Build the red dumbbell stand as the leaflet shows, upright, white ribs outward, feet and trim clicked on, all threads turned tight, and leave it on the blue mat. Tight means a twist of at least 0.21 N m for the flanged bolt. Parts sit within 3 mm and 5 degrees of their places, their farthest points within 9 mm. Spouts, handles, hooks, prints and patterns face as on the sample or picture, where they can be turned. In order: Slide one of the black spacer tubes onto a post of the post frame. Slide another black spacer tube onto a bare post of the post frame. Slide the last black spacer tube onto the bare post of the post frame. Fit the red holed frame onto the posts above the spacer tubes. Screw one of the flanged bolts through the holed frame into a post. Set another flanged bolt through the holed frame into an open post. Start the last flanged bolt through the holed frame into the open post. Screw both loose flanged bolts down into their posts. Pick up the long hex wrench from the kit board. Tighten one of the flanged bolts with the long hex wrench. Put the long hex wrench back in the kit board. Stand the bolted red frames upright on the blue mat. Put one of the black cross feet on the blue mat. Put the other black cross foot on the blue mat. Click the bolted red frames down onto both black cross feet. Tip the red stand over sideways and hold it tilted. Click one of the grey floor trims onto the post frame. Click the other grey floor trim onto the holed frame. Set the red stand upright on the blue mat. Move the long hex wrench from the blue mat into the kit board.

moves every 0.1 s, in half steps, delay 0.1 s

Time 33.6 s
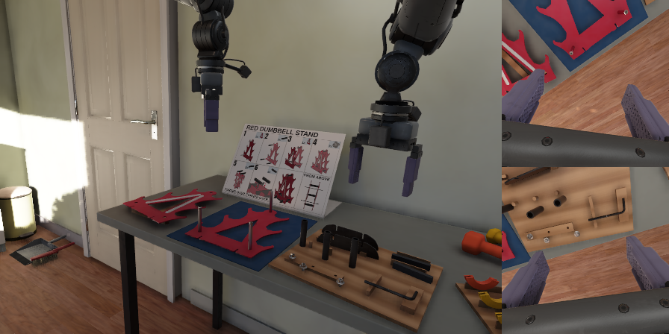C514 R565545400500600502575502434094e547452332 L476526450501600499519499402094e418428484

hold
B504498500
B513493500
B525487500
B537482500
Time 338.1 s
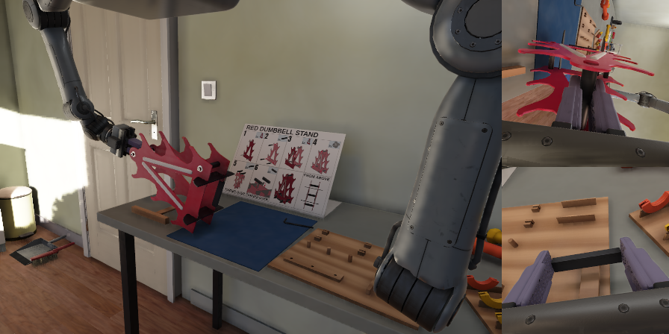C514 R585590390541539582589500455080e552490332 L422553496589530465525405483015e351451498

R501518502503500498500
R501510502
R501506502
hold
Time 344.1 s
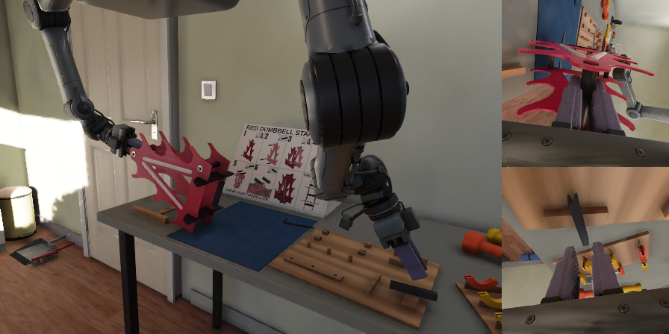C514 R587585389551582474545500589020e527502336 L422553496589530465525405483015e351451498

R498526501
R498532501
R498530501
R500524500
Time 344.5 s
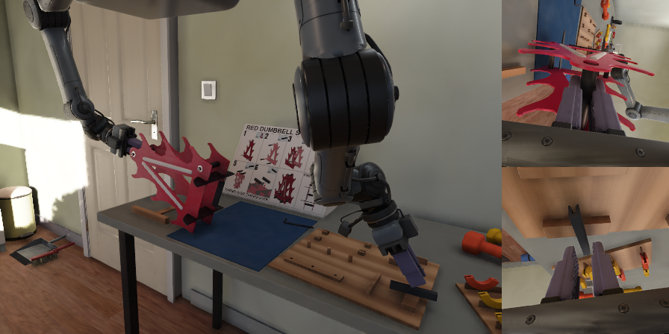C514 R586590388551582474545500589020e524504338 L422553496589530465525405483015e351451498

R498520501
hold
hold
hold
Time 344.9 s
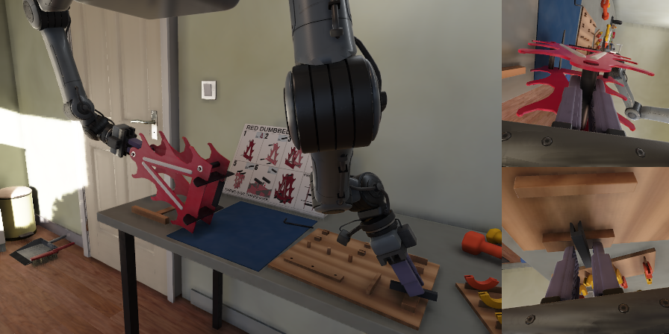C514 R586594388551582474545500589020e523504340 L422553496589530465525405483015e351451498

hold
R500500500500500500480
hold
hold
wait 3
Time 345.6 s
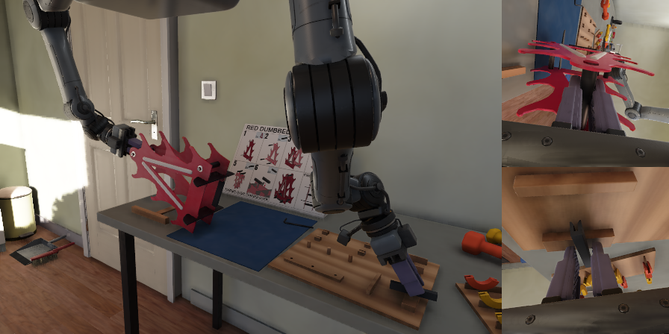C514 R586593388551582474545500589009e523504339 L422553496589530465525405483015e351451498

Re508498498
Re534490487
Re559480481
Re568474480
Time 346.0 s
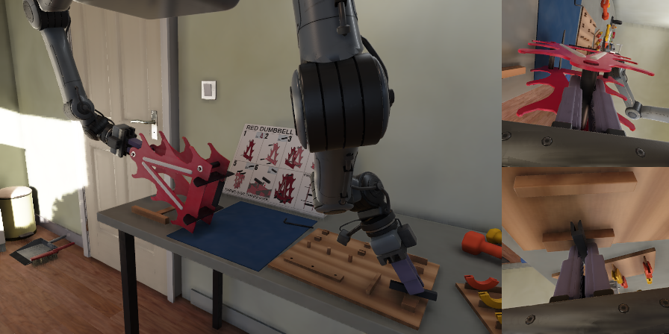C514 R586593388551582474545500589008e530502337 L422553496589530465525405483015e351451498

Re564474482
Re557474487
Re553474491
Re550474493
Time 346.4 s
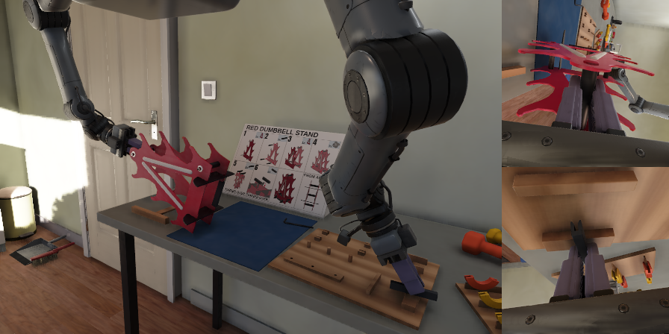C514 R586593388552582474545500590008e544496334 L422553496589530465526405483015e351451498

Re545476496
Re541478499
Re539478502
Re535480504
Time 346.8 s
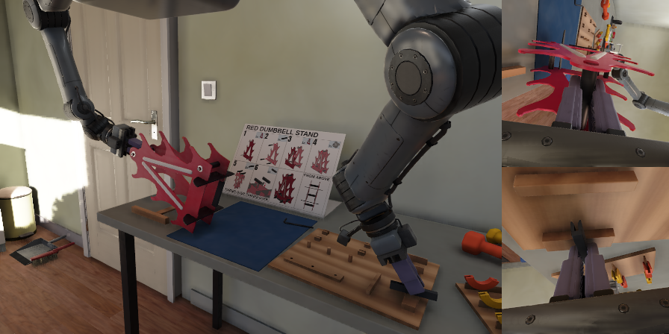C514 R586593388552582474544500590008e554491334 L422553496589530465525405483015e351451498

Re535482507
Re533484508
R500498500e526486508
R500486500e513488499
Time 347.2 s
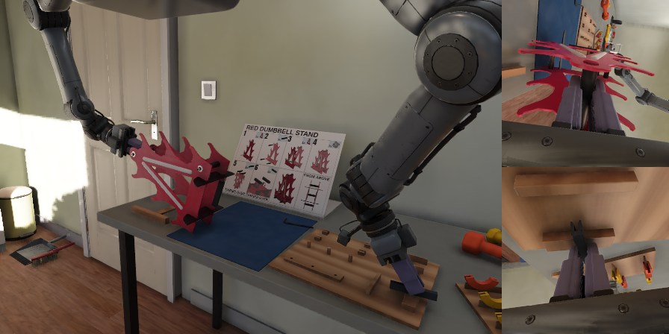C514 R587593388552582474544500590008e561487336 L422553496589530465525405483015e351451498

R497472502e502488485
R493458504502502503500e493486474
R482454509504502507500
R465464519507500515500
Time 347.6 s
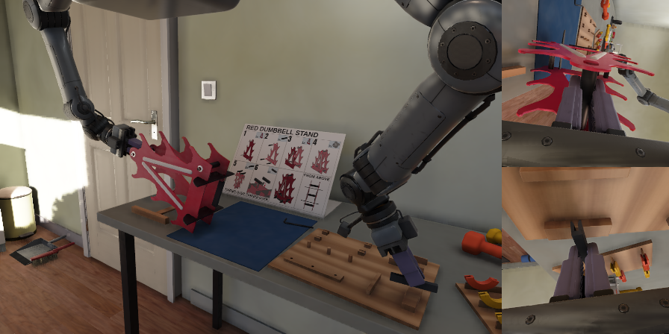C514 R585586389550583475545500589008e560484331 L422553496589530465526405483015e351451498

R440478532513500525500
R421486543521502534500
R412492548524502539500e343562494
R411496549525502541500e339566531
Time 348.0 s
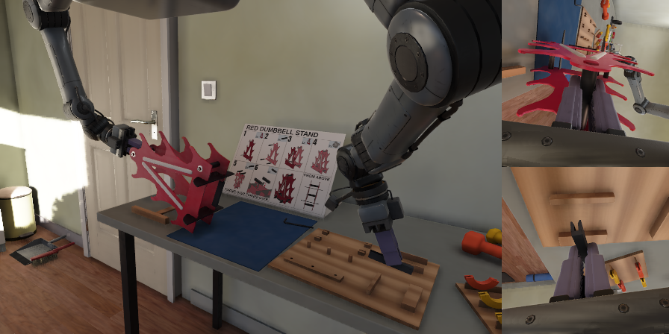C514 R571581396530594486546499589008e533494325 L422553496589530465525405483015e351451498

R413498550524502544500e349564568
R408502549525502546500e363560601
R406502550525502546500e399550615
R400500555526500547500e491526559
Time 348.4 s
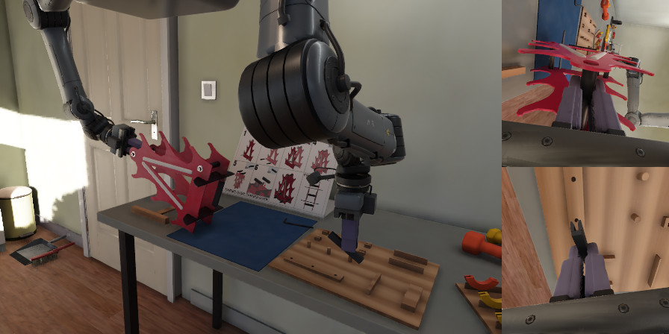C514 R551581407498600505548497588008e504506344 L422553496589530465525405483015e351451498

R394498557528500551500e563504497
R395496551529500555500e569496479
R392492553529502555500e550494486
R393490555530502554500e541494491
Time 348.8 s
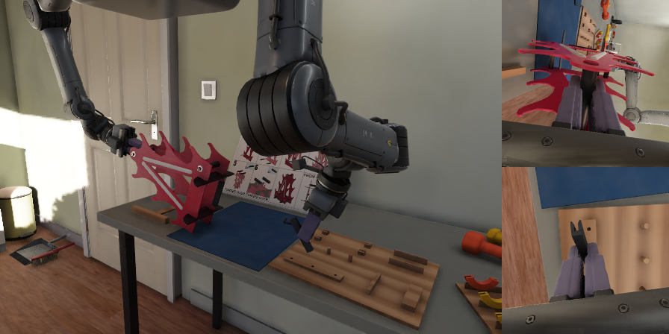C514 R528580419462589525550497587008e515506342 L422553496589530465525405483015e351451498

R395492554530502554500e538498498
R399490554529502552500e536502509
R402488554530502550500e533506520
R404494551526502543500e515512533
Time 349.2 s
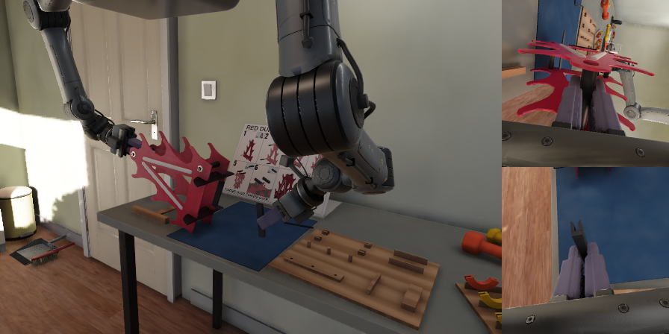C514 R505578431432559543552498585008e522507344 L422553496589530465525405483015e351451498

R411498549520502533500
R421502547513500522500
R433504540509500515500
R443504537506500510500
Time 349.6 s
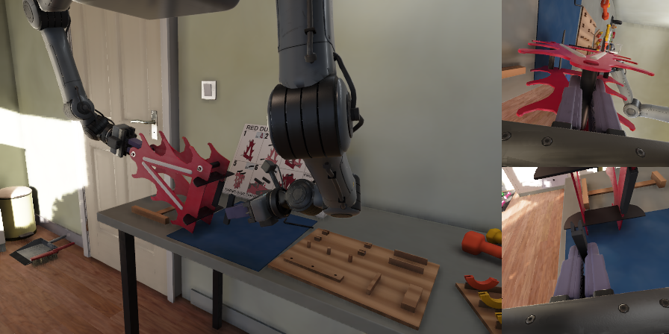C514 R486577442421536550553499585008e518510354 L422553496589530465525405483015e351451498

R445504533505500509500
R458504528504500507500
R471504518502500503500
R486502511501500502500
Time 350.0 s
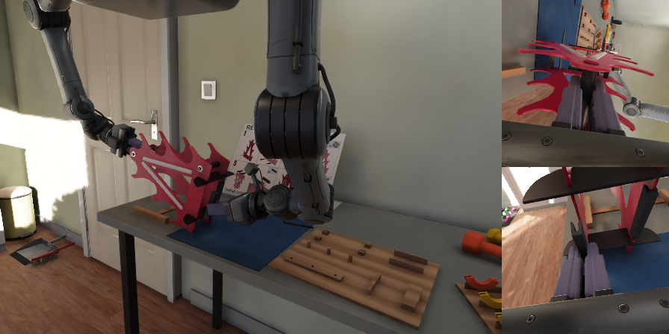C514 R476578449419528552554499584008e515512360 L422553496589530465525405483015e351451498

hold
hold
hold
hold
R496498500
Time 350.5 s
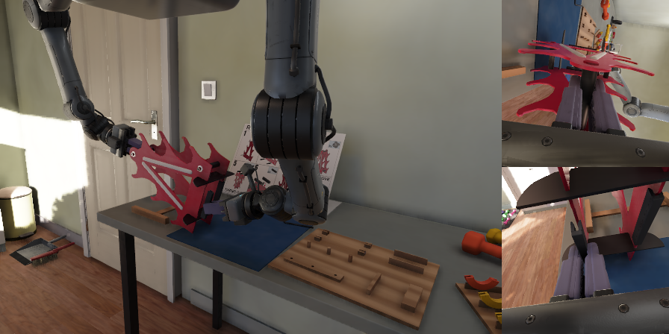C514 R474578449419528552554499584008e515512361 L422553496589530465525405483015e351451498

R490496503498500501500
R488494507
R486494508
R488496507
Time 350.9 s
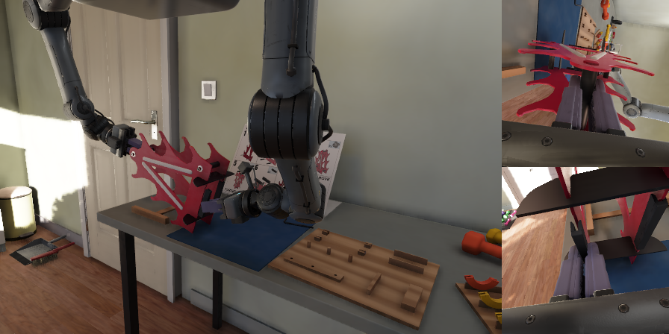C514 R472577451419528551554500584009e513512361 L422553496589530465525405483015e351451498

R490496506
R491496505
R493498504
R493498504
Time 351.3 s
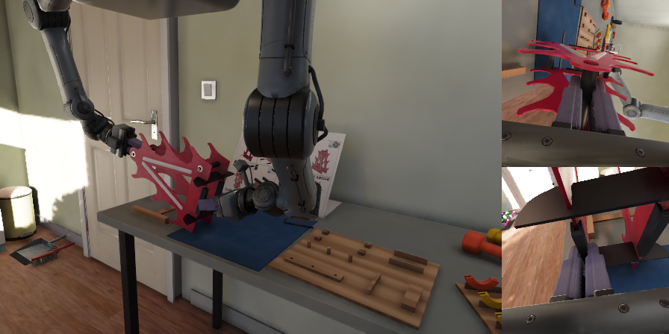C514 R470577452419528552554500584009e512512361 L422553496589530465525405483015e351451498

R495498503
R497498502
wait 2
R495498503 L502498499
R491496505
R488494507 L503500498
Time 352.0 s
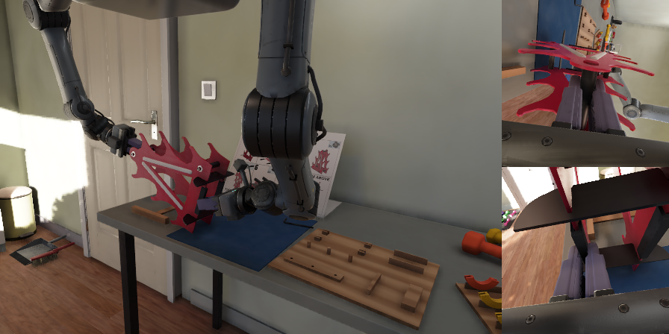C514 R470576452419528552554500584009e511512361 L422553496589530465525405483015e351451498

R483492510 L505500497
R478490513 L507500496
R475490517501500502500 L509500492
R475488517 L513500490
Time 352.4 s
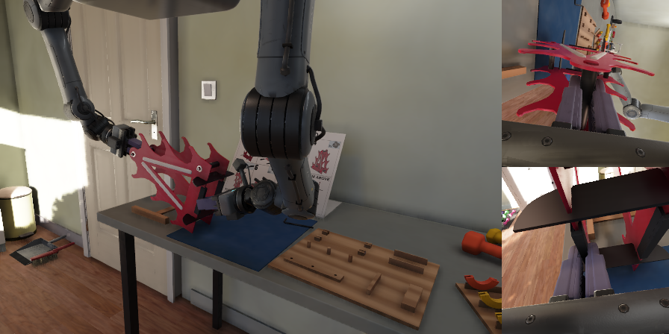C514 R469576452420529552554500584009e510512361 L421553496589530465525405483015e351451498

R475488517 L516502488
L518502487
R475488517 L520502486
hold
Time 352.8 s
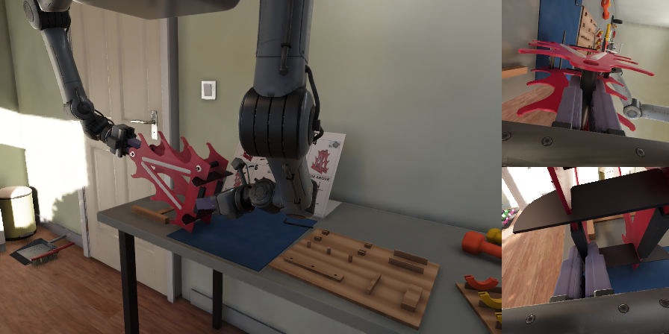C514 R469576452420530552554500584009e510512360 L421553496589530465526405483015e351451498

hold
R480490514 L518502487
R486492511 L514500489
R494494506 L513500490
R503498501 L511498491
R505500497 L509498495
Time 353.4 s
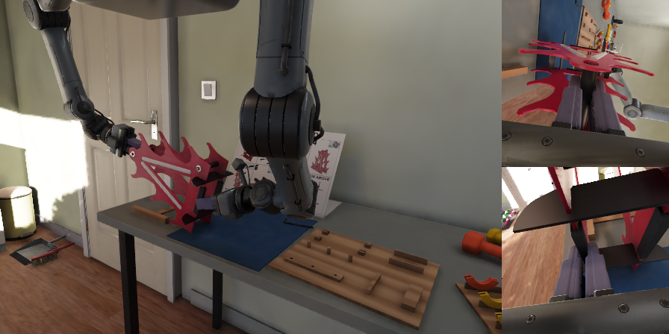C514 R469576452419529552554500584009e511512361 L421553496589531465526405483015e351451498

R509502495 L505498497
hold
hold
hold
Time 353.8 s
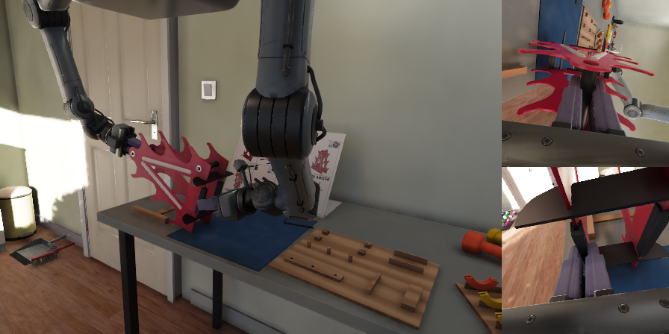C514 R470577452419528552554500584009e512512361 L421552496589531465526405483015e351451498

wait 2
R504500500
hold
R503500498
hold
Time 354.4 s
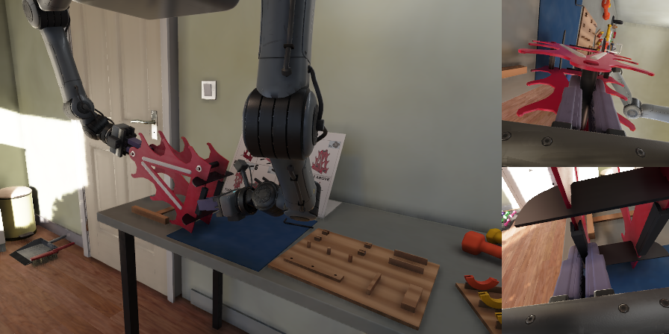C514 R470577452419528552554500584009e512512361 L421552496589531465526405483015e351451498

hold
hold
R505500497
R509502495
R514504492
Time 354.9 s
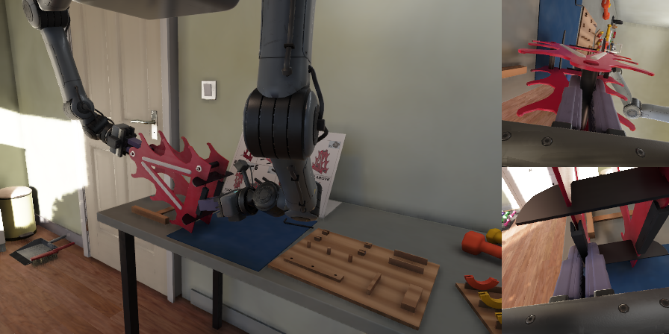C514 R471577451419528552554500584009e512512360 L421552496589530465526405483015e351451498

R515506491
R514506492
R510504494
hold
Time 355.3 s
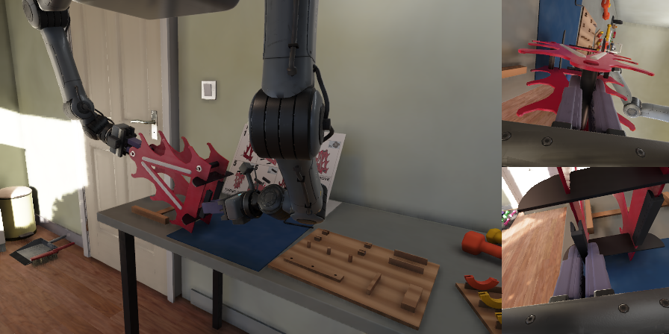C514 R474578449419528552554500584009e514512360 L421552496589530465526405483015e351451498

hold
hold
R497498502
R491496505
R488496507
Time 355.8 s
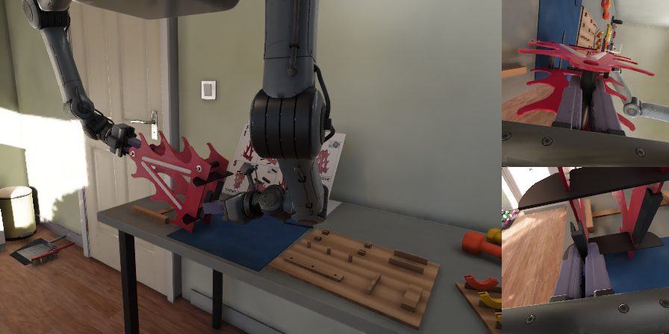C514 R474578450419528552554500584009e514512360 L421552496589530465526405483015e351451498

R486496508
R486496508
R491496508
R494496506
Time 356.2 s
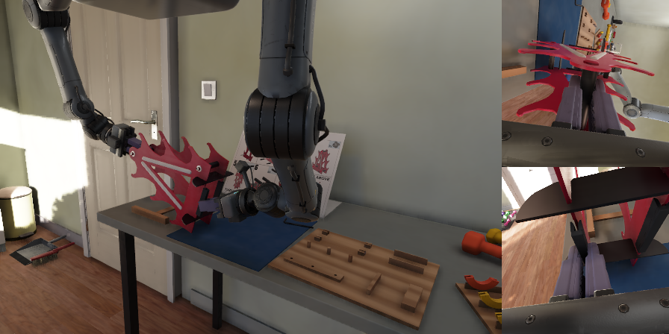C514 R470577451419528552554500584009e512512361 L421552496589530465526405483015e351451498

R496496505
R495498503
R495498503
hold
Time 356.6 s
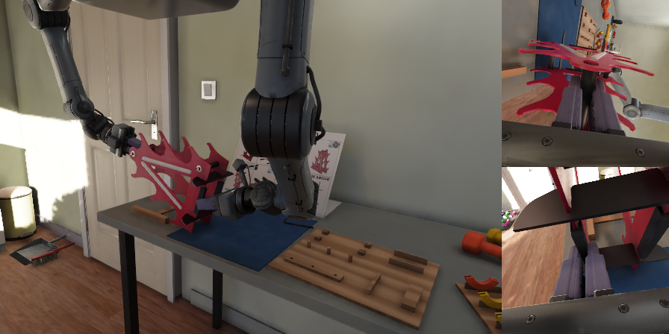C514 R469576452419528552554500584009e511512361 L421552496589530465526405483015e351451498

hold
R495496503 L505500497
R492496507 L507500496
R487494510 L509500495
R482492513
R477490516 L512502493
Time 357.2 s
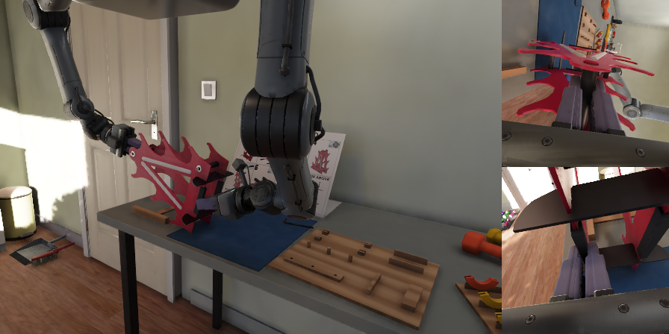C514 R469576452419529552554500584009e511512361 L421553496589530465525405483015e351451498

R472486519
R467484522 L516502488
R463482524 L521502485
R463482524
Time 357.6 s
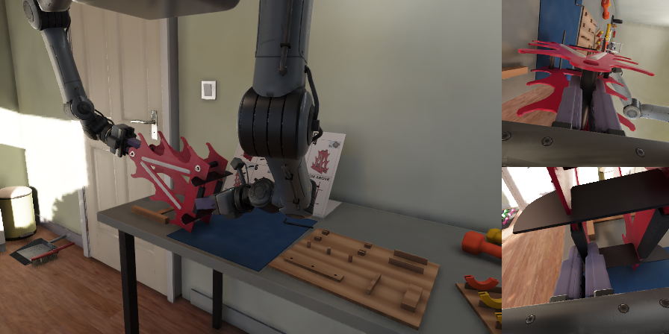C514 R468576453420530552554500584009e510512361 L420553497589530465526405483015e351451498

R466480525 L528502481
R466480525 L530504477
hold
L533504473
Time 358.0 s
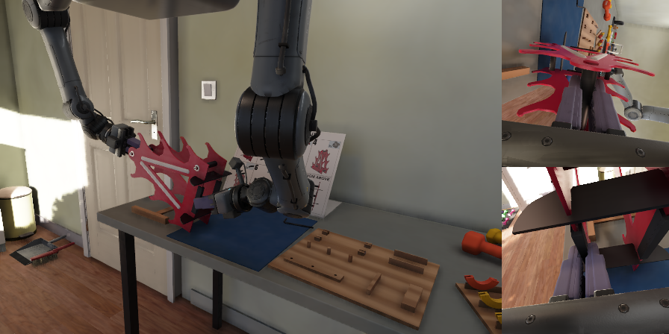C514 R468576453420530552554501584009e509512360 L420553497589531466526405482015e351451498

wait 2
R470482523 L532504476
R475484520 L530502477
R483488515 L527502479
R493492509 L524502481
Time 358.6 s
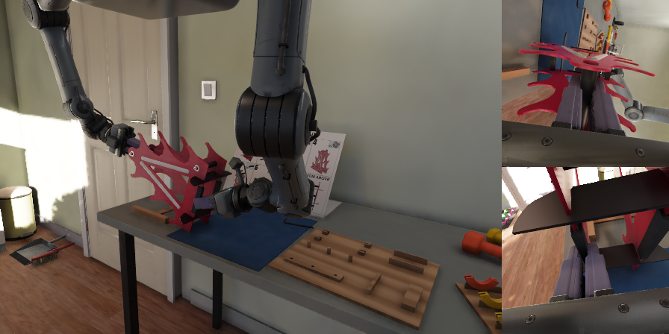C514 R468576453420530552554500584009e510511360 L420553497589532466527405482015e350450498

R502494503 L518500484
R508498498 L514500489
R508500498 L508498493
R510502497 L504498495
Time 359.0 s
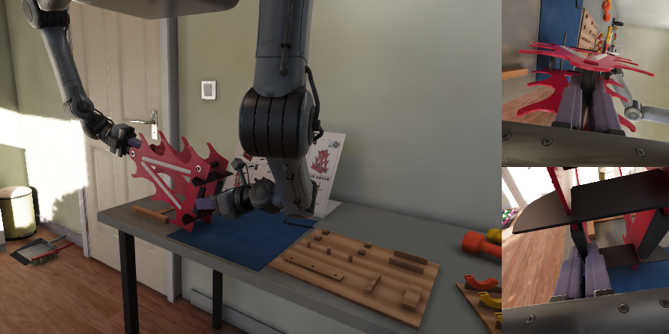C514 R469576452420529552554500584009e511512360 L421552496589531466526405482015e351451498

L502498496
R510502497
hold
hold
R510502497503500501511
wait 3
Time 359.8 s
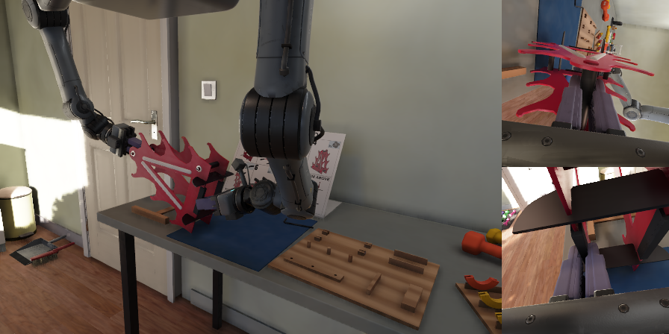C514 R469576452419529551554500584009e511512361 L421552496589530466526405483015e351451498

hold
hold
hold
hold
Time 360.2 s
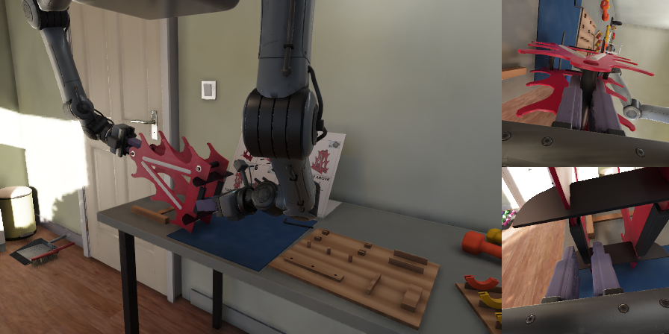C514 R470577452419528552554499584020e512512361 L421552496589530466526405483015e351451498

R505500497
R513502490
R528502481
R547500469
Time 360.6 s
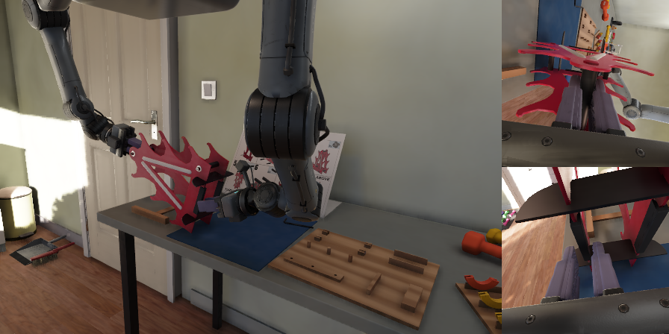C514 R473577450419528552554499584020e513511359 L421552496589530466526405483015e351451498

R564494459
R577488454e557486459
R587484455495500496500e577478449 L502498496
R594484462491500489500e570476453 L506492494
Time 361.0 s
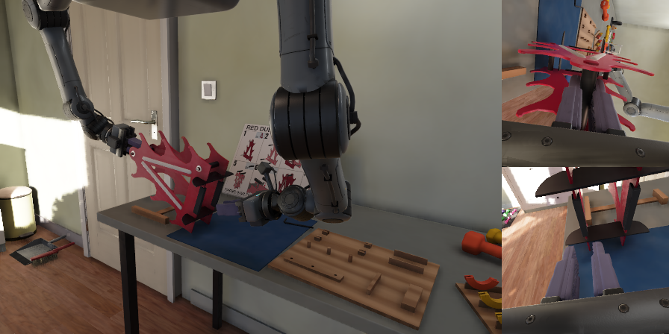C514 R490575440420530552554500584020e525509351 L421552496589530466526405483015e351451498

R596486473490498483500e558476465 L514484492500500504500
R599490478486498476500e569472470 L521472488503500505500
R605490484483498473500e570470477 L528462485504500507500
R606490485483498473500 L537450480504500507500
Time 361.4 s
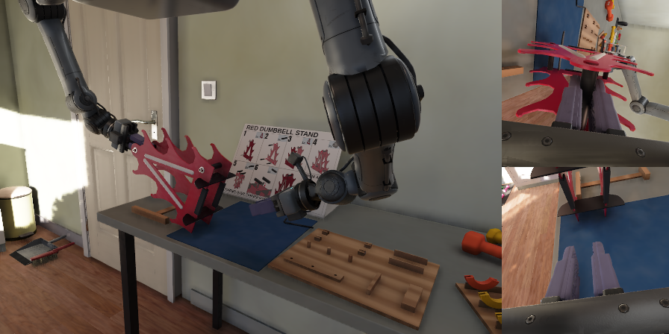C514 R512572435426549546553499585020e540502344 L425547494587537467531407479015e347444497

R601490486485498474500 L544450476505500509500
R599490487483498475500 L546450472505498509500
R593492488484498477500 L550450470505498509500
R580492489488498479500e520496509 L551454469504498507500
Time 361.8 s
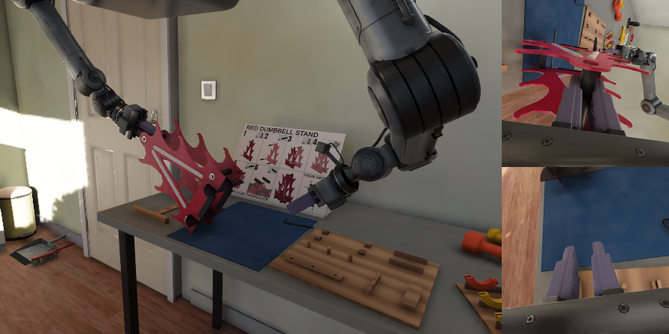C514 R534570432436567538552500586020e551497343 L436538487583547469540412474015e342436492

R556494492491498485500e496508512 L553458468504498507500
R532498495494500490500e491510512 L553462468505498509500
R520498498497500495500e495504508 L558464468505500509500
R507500500 L559470467504500507500
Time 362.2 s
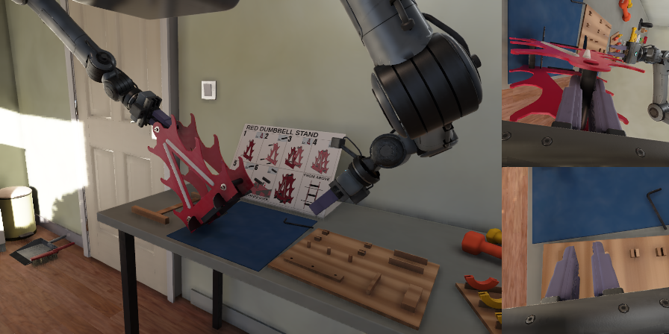C514 R543569430442574534551500586020e551498345 L448530479578556472548418468015e342435492

L560474464504498507500
L558480465505498509500
L561486466505500509500
L563490465506500510500
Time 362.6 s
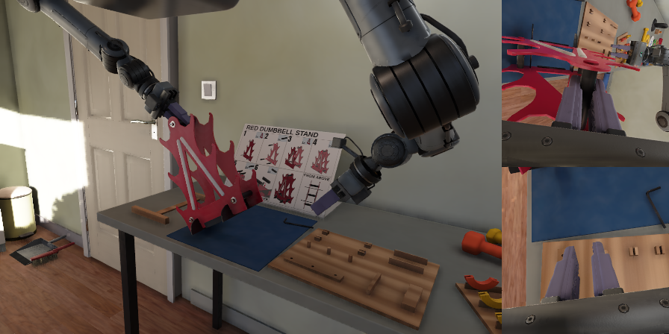C514 R543569431442574534551500586020e551499346 L461527471573564476555425464015e348440498

L562498463507500512500e569540556
L563502465509500515500
L559508467511500519500
L557510466511500519500
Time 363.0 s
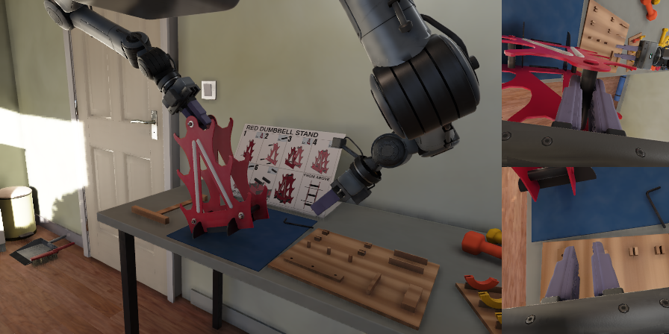C514 R543569431442574534551500586020e551499346 L474526462563575482564436458015e367450512

L552512471510500517500
L544512476509500515500
L537512480507500512500
L534512482507500512500
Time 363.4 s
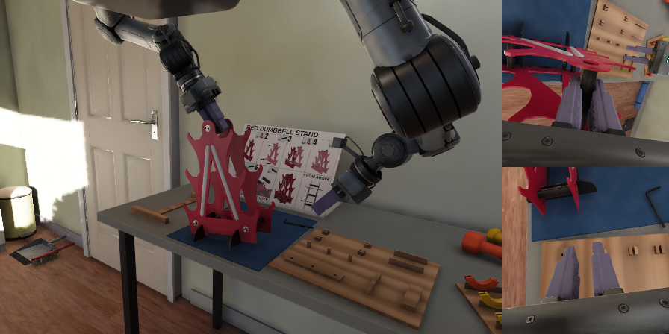C514 R543569431442574534551500586020e551499346 L484528455553584489572449453015e397455522

L530510484506500510500
L524506490505500509500
L518504491505500504500
L514502492505500504500
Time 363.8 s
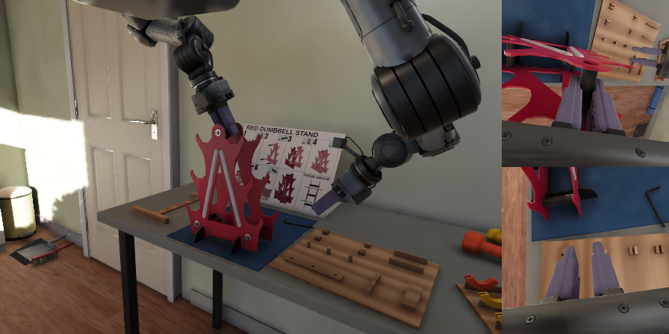C514 R543569431442574534551500586020e551499346 L490530452546588493575457451015e418456522

L515502493504500502500
L511502496504500502500
L508500498
Le508498498
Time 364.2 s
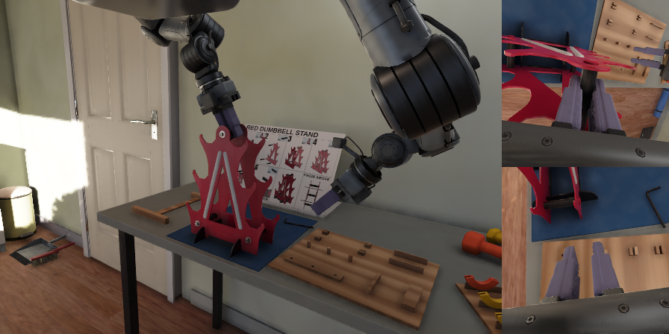C514 R543569430442574534551500586020e551499346 L492531451543590495577460450015e427455521

hold
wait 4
R499500503 L501498502
hold
R499500503
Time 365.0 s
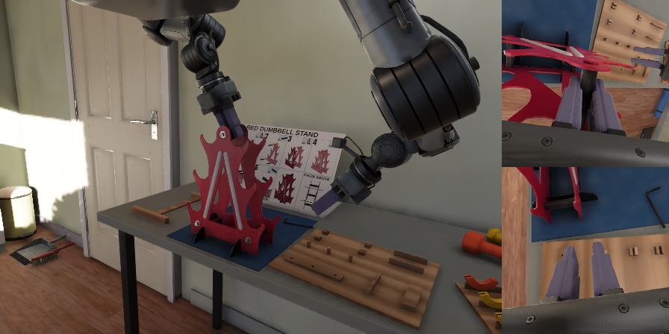C514 R543569431442574534551500586020e551499346 L492531451543590495577460450015e428455521

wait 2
R498500501500500500494 L501504502502500499540
L501504502502500499540
L501504502501500497540
L499504503501500497540
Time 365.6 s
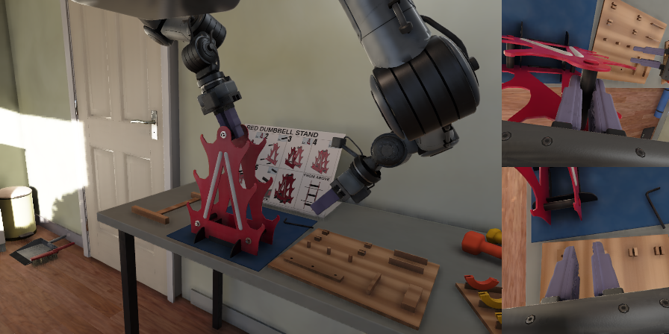C514 R543569431442574534551500586014e551499346 L492531450543590495577460450015e428455521

L499504503502500499540
L502502499501500497530
hold
L500500500
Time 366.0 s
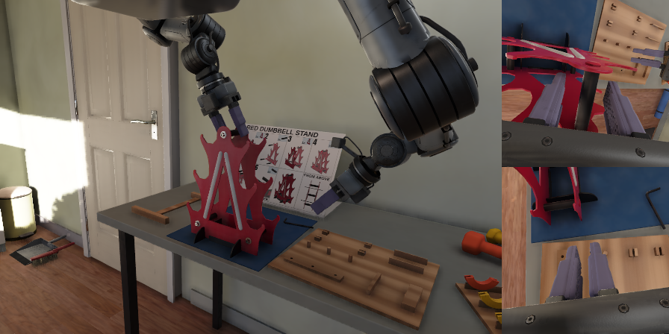C514 R543569431442574534551500586014e551499346 L492531451544590495576460449056e427456521

R501500502502496499500 L499494503
R501502506507492496500 L495488503
R503504512515480491500e527484502 L491476508
R501506518526464485500e554468505 L486462511498500501500
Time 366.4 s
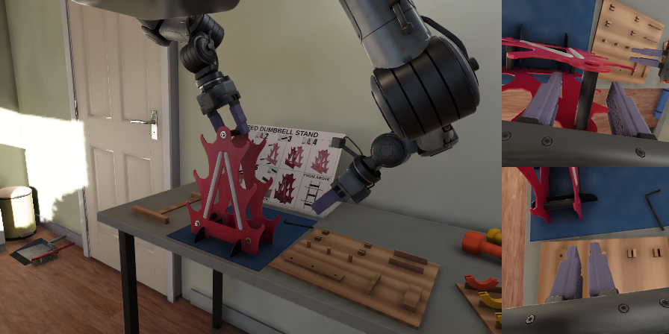C514 R543569432442574534547496588014e553498346 L491530451544589495576459449056e426453522

R508506525539450479500e563466516 L486462523
R507510531547438477500e548480529 L485476537498500504500
R507514538550432475500e532494546 L482488555494500506500
R507514547552432473500 L482496574490500506500
